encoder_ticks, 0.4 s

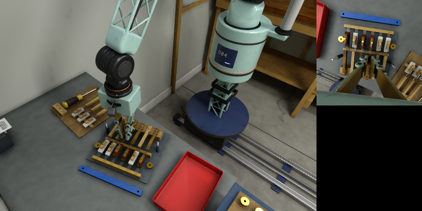R joints 2 55 91 0 34 -21, 890 -25 75, 0 0 -100, 33 -94 0, 10. Torso joints 148. Base. Camera 1207 422 785, -53 -46 -72, -66 75 1
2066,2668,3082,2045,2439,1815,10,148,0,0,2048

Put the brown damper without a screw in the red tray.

2029,2633,3084,2048,2476,1877,0,148,0,0,2048
